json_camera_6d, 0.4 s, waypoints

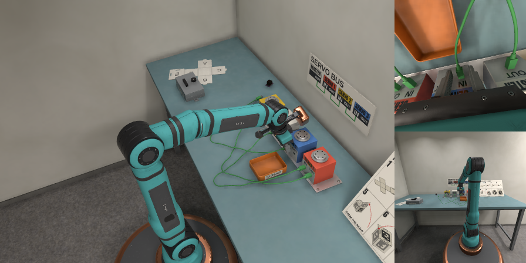R 373 64 1526, 36 60 71, -34 -62 70, 36. Base. Camera 2000, -12 -71 -69
{"arm": {"position": [0.373, 0.064, 1.526], "rotation": [-0.868, 0.496, 0.015, -0.345, -0.624, 0.701], "gripper": 0.036}, "base": [0.000, 0.000, 0.000]}

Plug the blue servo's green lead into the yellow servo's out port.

{"arm": {"position": [0.325, 0.014, 1.531], "rotation": [-0.859, 0.513, -0.003, -0.370, -0.616, 0.696], "gripper": 0.036}, "base": [0.000, 0.000, 0.000]}
